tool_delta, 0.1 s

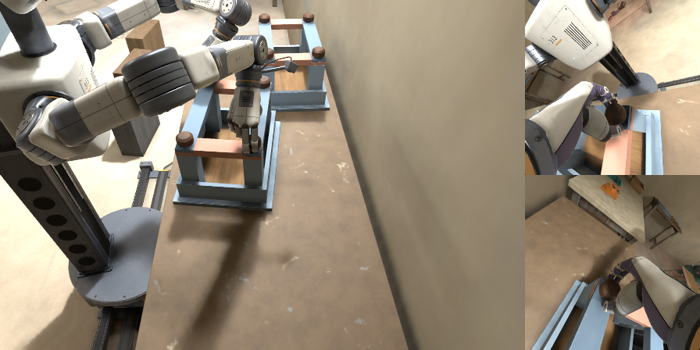R -31 603 685, 0 100 0, -11 0 -99, 40, tips 14 19 125, 24 74 125, 6 74 125, -10 43 56, -22 42 51. L -181 602 991, 0 100 0, 89 1 45, 40, tips 14 -20 124, 24 -75 126, 6 -75 125, -10 -43 56, -22 -42 51. Camera 821, -1 73 68, 100 1 0

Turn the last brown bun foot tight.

R500500500500500464506t499496500i500504500m500504500r500499500l500500500 L501500500500500464506t500504500i500496500m500496500r500500500l500500500
